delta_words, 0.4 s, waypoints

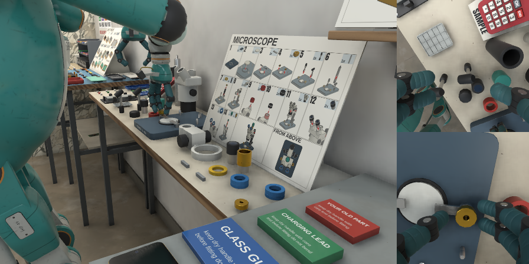R -119 254 1016, -1 100 -1, -63 1 78, 32, tips 0 -25 145, 12 25 147, -12 25 146. L -240 133 1233, 0 100 0, 100 0 -2, 57, tips 0 38 136, 12 -37 137, -12 -37 137. Base. Camera 305, 0 31 95, 100 0 0

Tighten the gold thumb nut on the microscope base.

R right 2 up 1 away 3 ccw 50 close 1t500500501i500500500m500500500 L right 0 open 1t500500499i500500500m500500500
